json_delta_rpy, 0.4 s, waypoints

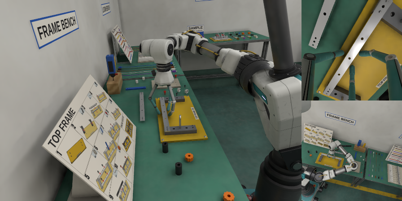R 481 -174 19, 0 2 -100, -99 -13 0, 44, tips 0 -30 200, 23 15 199, -23 15 199. Base. Camera 444 651 510, 11 -88 -46, -99 -9 -7

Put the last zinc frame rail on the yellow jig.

{"arm": {"position": {"x": 0.2, "y": -0.1, "z": 4.7}, "grip": 0.26, "thumb": {"thumb_x": 0.0, "thumb_y": 0.5, "thumb_z": 0.0}, "index": {"index_x": 2.0, "index_y": 0.0, "index_z": 1.0}, "middle": {"middle_x": -2.6, "middle_y": 0.1, "middle_z": 0.2}}, "base": {"forward": 0.0, "left": -0.1, "turn_left": 0.0}}
